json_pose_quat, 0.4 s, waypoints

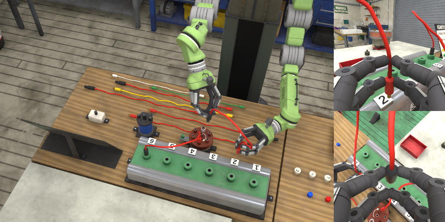R 738 -52 1213, 47 40 -79, 69 -73 4, 11, tips 19 -10 145, 18 17 145, -18 3 145, -18 -5 144. L 702 84 994, 76 -65 0, -65 -76 1, 1, tips 19 9 145, 18 -8 145, -18 -11 146, -18 13 146. Base. Camera 1533 68 2252, -58 -20 -79, -29 96 -2
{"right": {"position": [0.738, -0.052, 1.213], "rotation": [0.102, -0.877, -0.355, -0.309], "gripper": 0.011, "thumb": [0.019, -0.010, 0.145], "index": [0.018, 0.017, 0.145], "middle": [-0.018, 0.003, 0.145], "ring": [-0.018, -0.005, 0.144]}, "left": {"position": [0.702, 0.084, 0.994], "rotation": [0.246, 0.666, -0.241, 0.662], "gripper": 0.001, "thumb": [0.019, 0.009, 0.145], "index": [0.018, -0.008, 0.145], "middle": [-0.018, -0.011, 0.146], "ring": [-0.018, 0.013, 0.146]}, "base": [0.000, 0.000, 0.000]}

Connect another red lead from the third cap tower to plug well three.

{"right": {"position": [0.782, -0.018, 1.166], "rotation": [0.128, -0.869, -0.315, -0.360], "gripper": 0.000, "thumb": [0.019, 0.029, 0.114], "index": [0.019, -0.039, 0.092], "middle": [-0.018, -0.048, 0.087], "ring": [-0.018, 0.045, 0.090]}, "left": {"position": [0.701, 0.084, 0.995], "rotation": [0.245, 0.666, -0.242, 0.662], "gripper": 0.000, "thumb": [0.019, -0.018, 0.128], "index": [0.018, 0.031, 0.117], "middle": [-0.018, 0.031, 0.116], "ring": [-0.018, -0.029, 0.117]}}
